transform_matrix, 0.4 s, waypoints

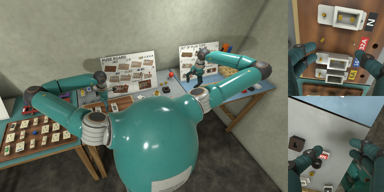R 304 -446 172, 1 -1 -100, -93 -38 0, 47, tips 0 -33 145, 12 32 147, -12 32 147. L 356 175 96, 1 0 -100, -100 -10 -1, 69, tips 0 43 145, 12 -43 147, -12 -43 147. Base. Camera -310 201 856, 63 -28 -72, -35 -93 6
right matrix: 0.380 -0.925 0.007 0.304 -0.925 -0.380 -0.006 -0.446 0.008 -0.004 -1.000 0.172; gripper: 0.047; thumb: 0.000 -0.033 0.145; index: 0.012 0.032 0.147; middle: -0.012 0.032 0.147
left matrix: 0.097 -0.995 0.006 0.356 -0.995 -0.097 0.005 0.175 -0.004 -0.007 -1.000 0.096; gripper: 0.069; thumb: 0.000 0.043 0.145; index: 0.012 -0.043 0.147; middle: -0.012 -0.043 0.147
base: 0.000 0.000 0.000

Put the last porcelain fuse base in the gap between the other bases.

right matrix: 0.380 -0.925 0.008 0.304 -0.925 -0.380 -0.005 -0.446 0.007 -0.005 -1.000 0.172; gripper: 0.048; thumb: 0.000 -0.032 0.145
left matrix: 0.236 -0.972 0.002 0.371 -0.972 -0.236 0.003 0.026 -0.003 -0.003 -1.000 0.090; gripper: 0.070
